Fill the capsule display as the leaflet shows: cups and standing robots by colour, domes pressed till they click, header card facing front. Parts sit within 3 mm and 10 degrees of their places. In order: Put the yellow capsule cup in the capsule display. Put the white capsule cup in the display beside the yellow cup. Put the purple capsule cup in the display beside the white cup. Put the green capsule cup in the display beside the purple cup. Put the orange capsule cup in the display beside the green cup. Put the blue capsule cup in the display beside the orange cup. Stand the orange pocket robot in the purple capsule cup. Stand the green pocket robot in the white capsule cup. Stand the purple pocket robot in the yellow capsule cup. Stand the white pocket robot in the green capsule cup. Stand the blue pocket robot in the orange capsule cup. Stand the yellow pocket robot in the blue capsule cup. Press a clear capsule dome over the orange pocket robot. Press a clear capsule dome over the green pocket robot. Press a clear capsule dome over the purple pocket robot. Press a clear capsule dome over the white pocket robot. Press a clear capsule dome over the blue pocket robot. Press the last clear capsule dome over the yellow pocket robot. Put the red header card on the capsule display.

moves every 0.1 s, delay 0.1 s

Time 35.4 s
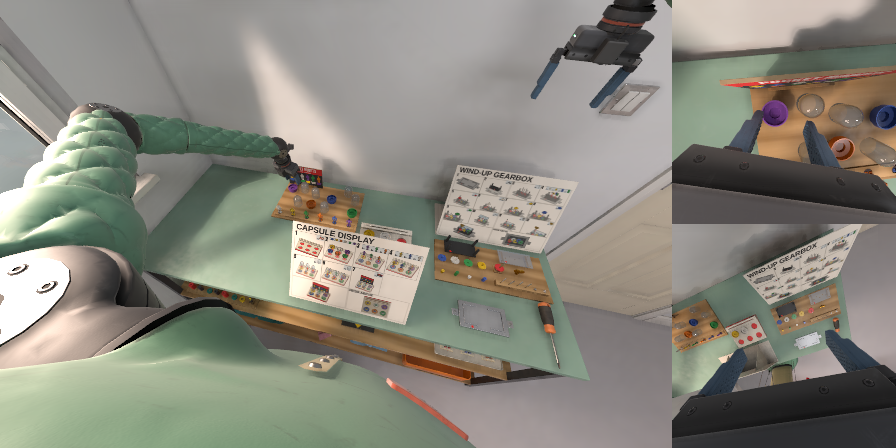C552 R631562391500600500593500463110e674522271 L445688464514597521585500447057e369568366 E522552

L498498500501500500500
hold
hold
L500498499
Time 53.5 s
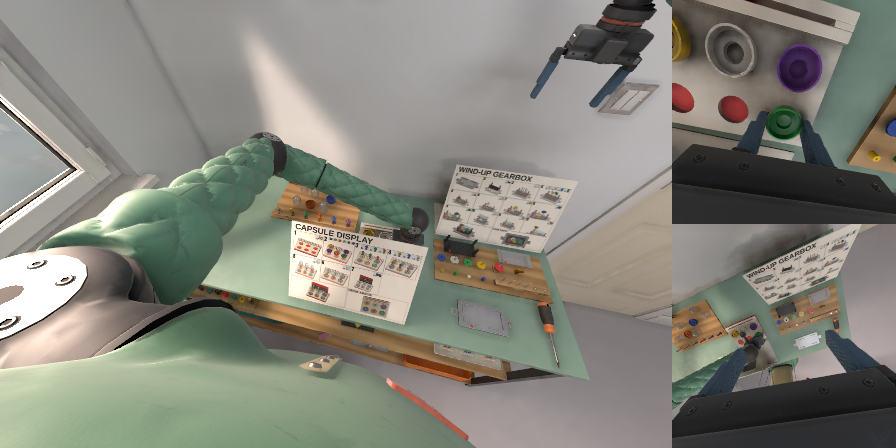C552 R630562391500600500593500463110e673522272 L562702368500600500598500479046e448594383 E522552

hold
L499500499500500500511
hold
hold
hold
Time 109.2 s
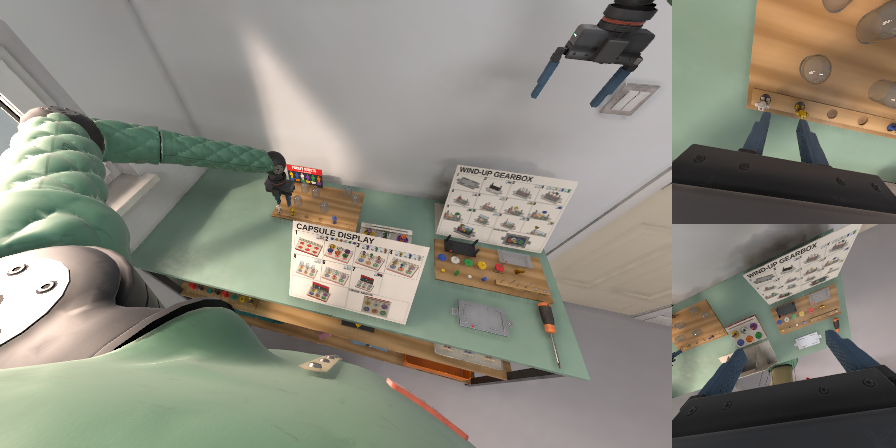C552 R631562391500600500593500463110e674522272 L439688425500600500597500476037e355565357 E522552

L487499504
L495498501
hold
hold
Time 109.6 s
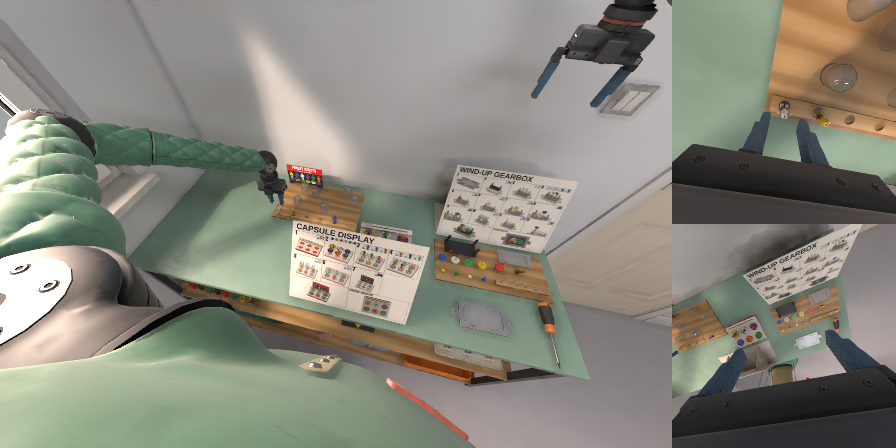C552 R631562391500600500593500463110e675522272 L432688427500600500597500476037e352565354 E522552

hold
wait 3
L502498498
hold
hold
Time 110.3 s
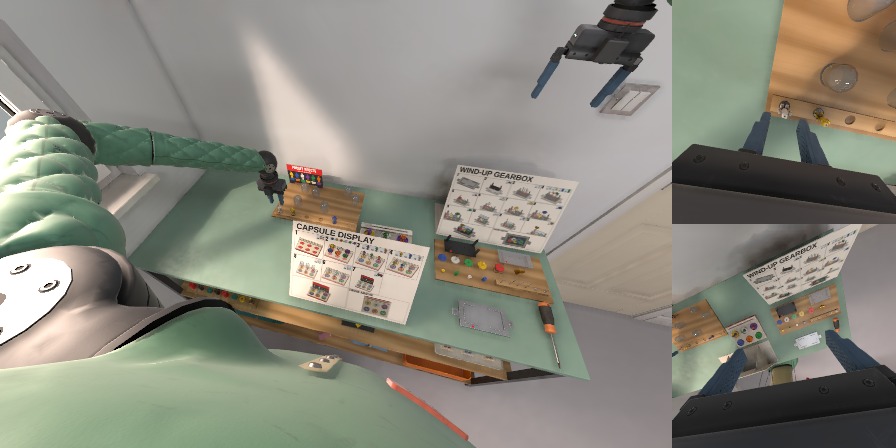C552 R631562391500600500593500463110e674522272 L432688427500600500597500476037e352565354 E522552

hold
L500501499
L500505499
L500510499
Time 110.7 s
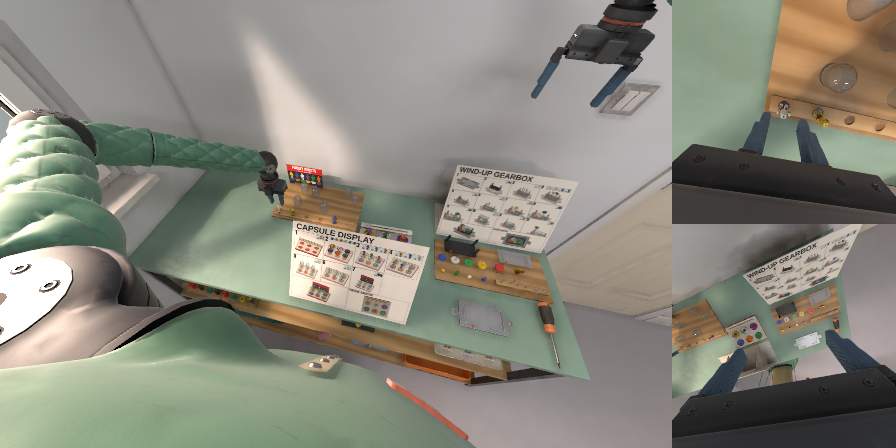C552 R631562391500600500593500463110e674522272 L432690427500600500597500476037e353565355 E522552

L500514499
L500516499e515509511
L501515498e515509511
L501511499e512507509
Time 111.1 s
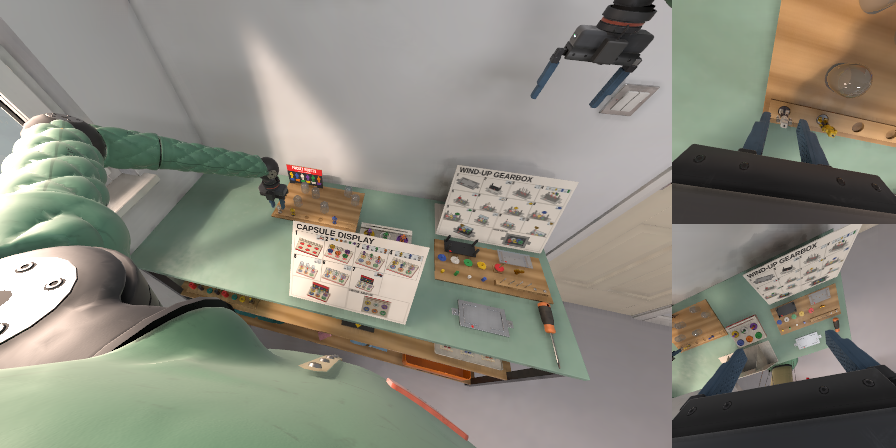C552 R631562391500600500593500463110e674523272 L433697427500600500597500476037e355568356 E522552

L500507498
hold
L501499499
L500499499500500500478
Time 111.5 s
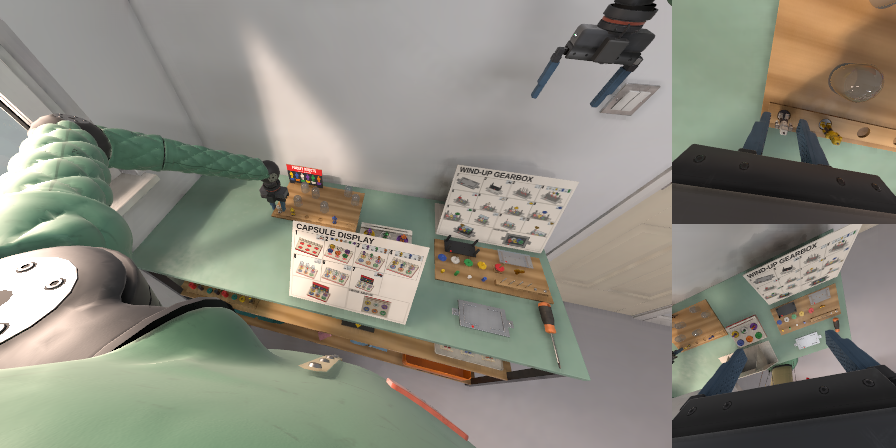C552 R631562391500600500593500463110e674522272 L432699427500600500597500476037e356569357 E522552

hold
hold
hold
hold
hold
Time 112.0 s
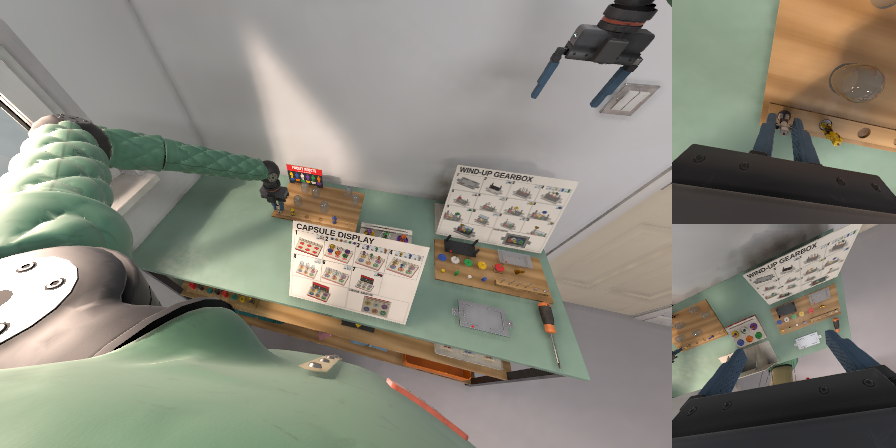C552 R631562391500600500593500463110e674522272 L432699427500600500597500476023e356569357 E522552

L501493498500500500490
L501487498
L504480497
L508475495
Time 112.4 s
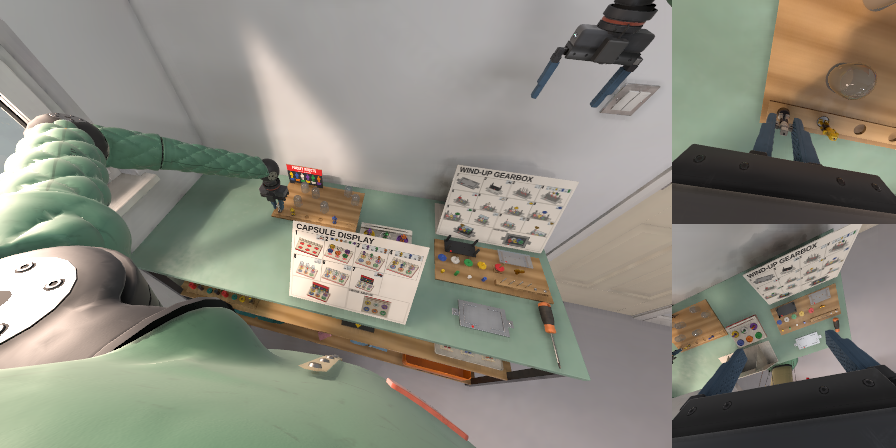C552 R631562391500600500593500463110e674522272 L433695427500600500597500476022e355567356 E522552

L517469491
L525467487
L535468484e512494511
L542473480e518495516
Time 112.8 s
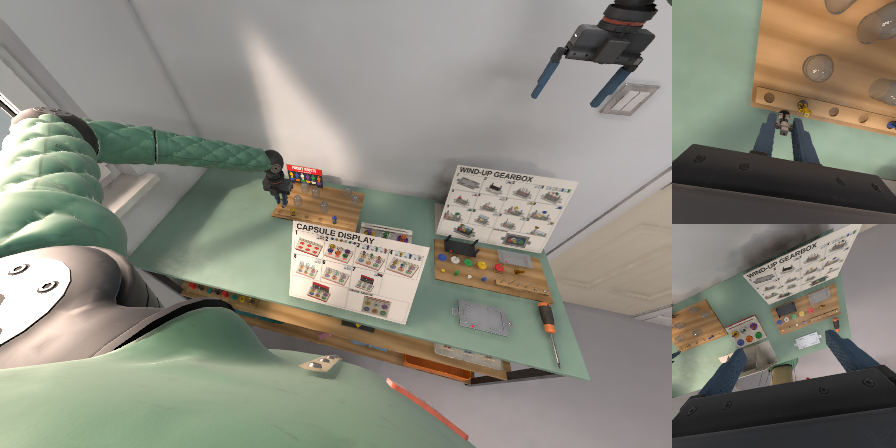C552 R631562391500600500593500463110e675522272 L441684423500600500597500476022e354565356 E522552

L547477478e521498518
L548480477e523500519
L548485477e526503520
L549490476e530504522
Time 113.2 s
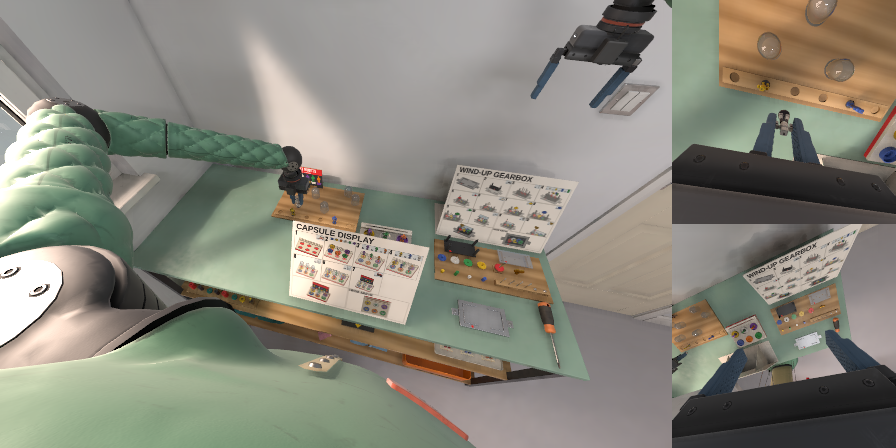C552 R631562391500600500593500463110e674522272 L463675413500600500597500476022e361562362 E522552

L551496476500499500500e535507524
L551500476e538510524
L551504475e542513524
L552505475e544515523
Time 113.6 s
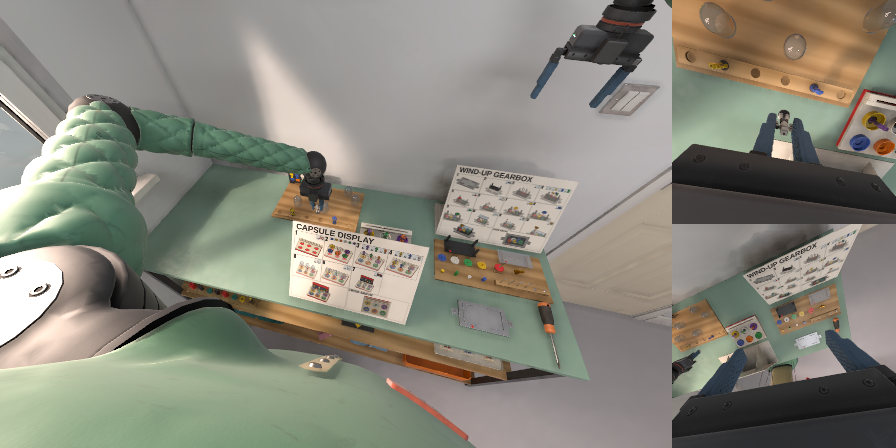C552 R631562391500600500593500463110e674522272 L485675403500600500597500477022e375565371 E522552

L551506476e546514522
L552506475e549515521
L551506476e549514519
L552506475e551517517
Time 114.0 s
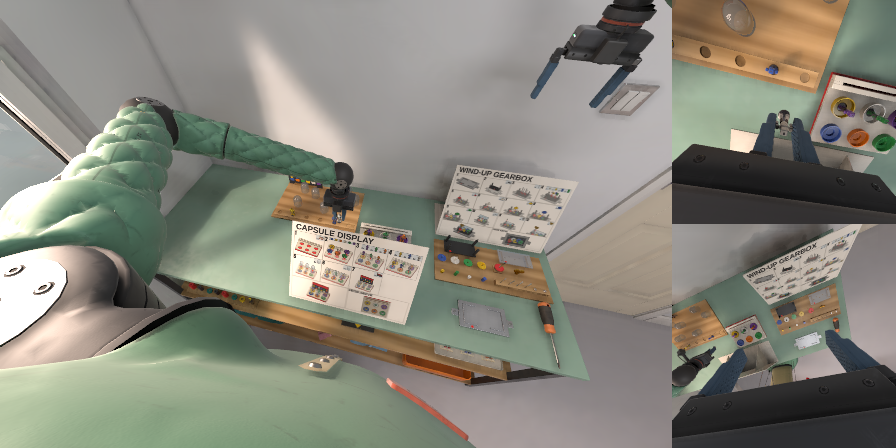C552 R631562391500600500593500463110e674522272 L504678395500600500597500477022e387569377 E522552

L552506476500499499500e552517515
L551506476e554516513
L551506475
L551506475
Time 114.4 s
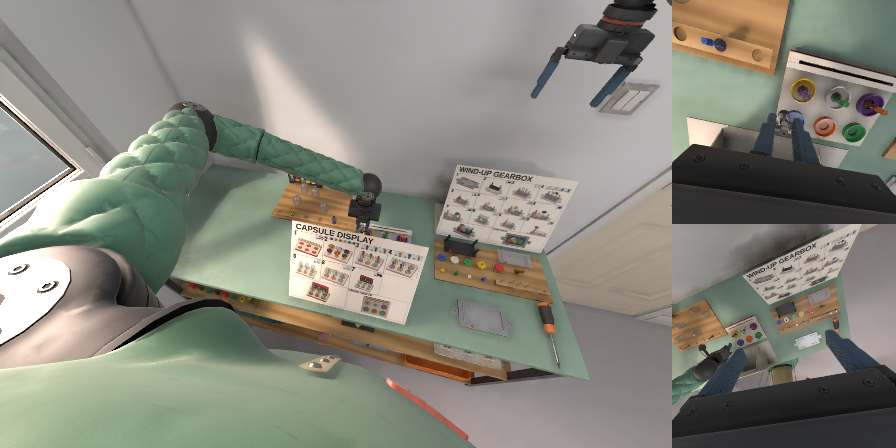C552 R631562391500600500593500463110e674522272 L526681385500600500597500478022e407574384 E522552

L551507476e556518506
L550507476e557516504
L546508478500499500500e553516501
L541509479e548517498
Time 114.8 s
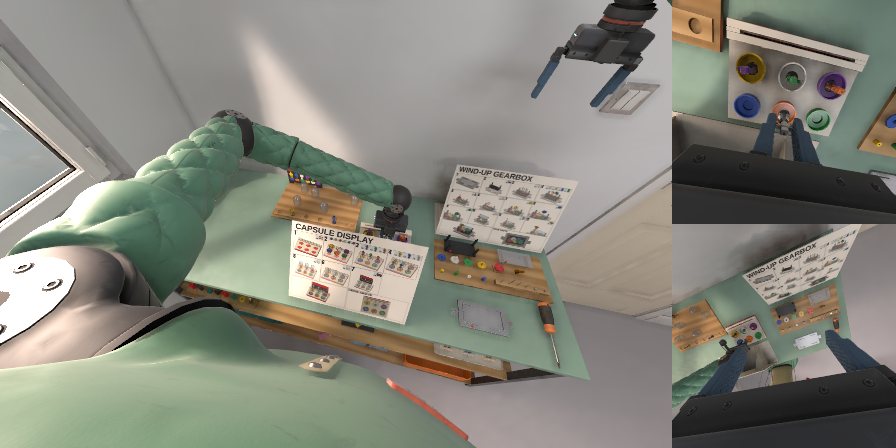C552 R630562391500600500593500463110e673522272 L548684375500600500598500478022e429581387 E522552

L534509483
L525508488
L514507492
L506505496
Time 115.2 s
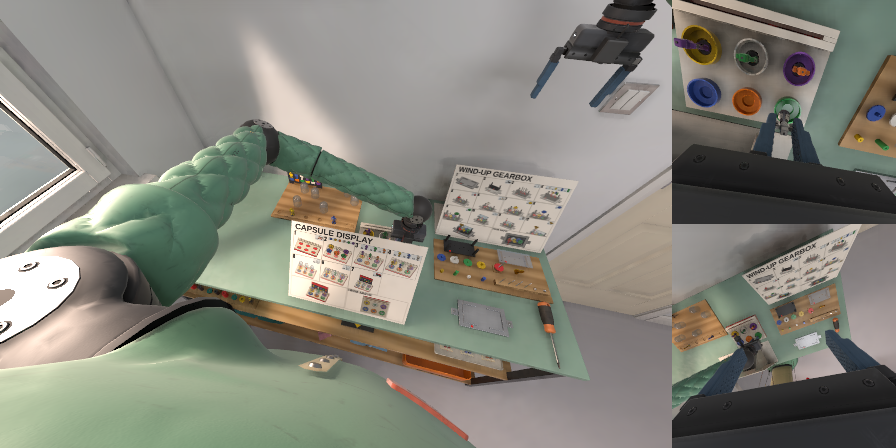C552 R630562391500600500593500463110e673522272 L561689369500600500598500479022e444586386 E522552

L502502498
hold
hold
hold
